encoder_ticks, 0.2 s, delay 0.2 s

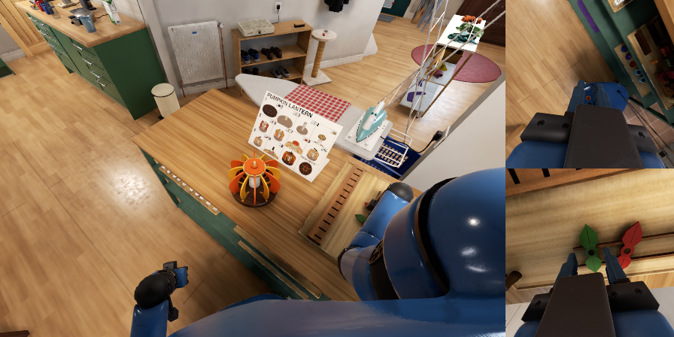R joints 61 14 79 0 -93 -95, 298 -602 901, 0 0 -100, 57 -82 0, 51. L joints -10 -31 128 0 -74 0, 322 172 948, 37 -7 -93, -18 -98 0, 22. Torso joints 823. Base. Camera 101 -22 1741, 58 -18 -80, -30 -95 0
2737,2209,2947,2048,987,963,51,1933,1691,3500,2048,1204,2048,22,823,0,0,2048

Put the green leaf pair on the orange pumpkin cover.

2736,2217,2911,2048,1014,965,51,1932,1691,3500,2047,1203,2049,22,823,0,0,2048
